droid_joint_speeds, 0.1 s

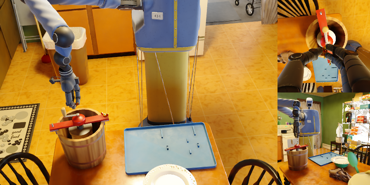R joints 124 55 -125 103 -79 17 -46, 738 -457 385, 0 1 -100, -100 1 0, 7, tips 0 -15 176, 15 14 177, -15 14 178. Torso joints 783. Base. Camera 1951 -16 1436, -77 -8 -63, -6 100 -5

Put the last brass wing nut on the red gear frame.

[0.26, 0.10, -0.41, -0.31, 0.07, 0.09, -0.06, 1.00, 0.000, 0.000, 0.000, 0.000, 0.000, 0.000, 0.000, 0.000, 0.000, -0.004, 0.000, 0.000, 0.00]
